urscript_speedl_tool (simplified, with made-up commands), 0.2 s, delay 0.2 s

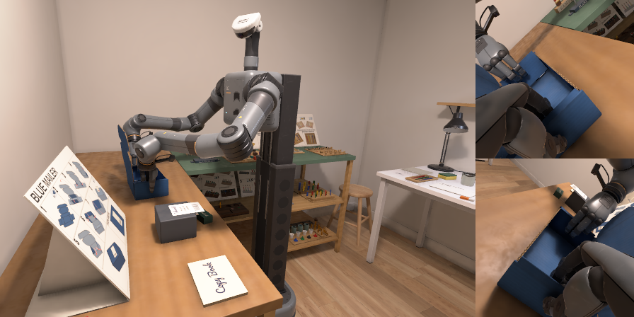R -453 392 1224, -1 100 0, 48 1 -88, 8, tips 18 34 122, 25 58 123, 6 59 122, -14 43 56. L -343 409 1032, -3 100 0, 35 0 -94, 7, tips 19 -37 123, 25 -61 124, 6 -59 122, -14 -43 55. Base. Camera 452, 1 25 97, 100 -4 0

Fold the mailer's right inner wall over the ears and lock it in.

right: speedl(in_tool([0.002, -0.004, 0.024, 0.00, 0.00, 0.00]), a=5)
right: rq_move(255)
right: set_thumb([0.000, 0.010, -0.005])
right: set_index([0.000, -0.005, 0.000])
right: set_middle([0.000, -0.006, 0.000])
right: set_ring([0.000, 0.000, 0.000])
left: speedl(in_tool([0.000, 0.000, 0.000, 0.00, 0.00, 0.00]), a=5)
left: rq_move(255)
left: set_thumb([0.000, 0.000, 0.000])
left: set_index([0.000, 0.000, 0.000])
left: set_middle([0.000, 0.000, 0.000])
left: set_ring([0.000, 0.000, 0.000])
set_base([0.000, 0.000, 0.00])
